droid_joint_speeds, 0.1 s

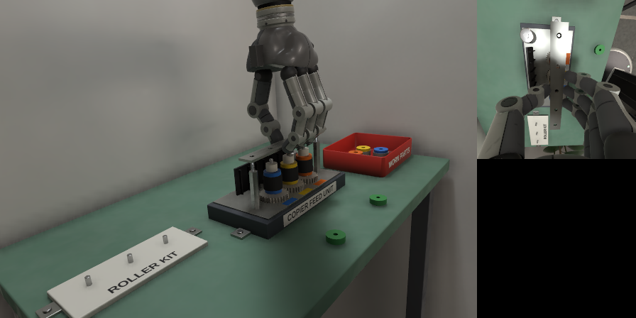R joints -29 43 -54 92 12 79 112, 622 -84 126, -5 -1 -100, -98 -21 6, 22, tips 0 -23 176, 30 22 178, 0 22 178, -30 23 178. Torso joints 686. Camera 180 319 276, 79 -54 -30, -58 -81 -9

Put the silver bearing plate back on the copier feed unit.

[0.02, 0.05, 0.03, 0.03, 0.08, -0.09, 0.00, 0.95, 0.000, 0.000, 0.000, 0.000, 0.000, 0.000, 0.000, 0.000, 0.000, 0.000, 0.000, 0.000, 0.000]
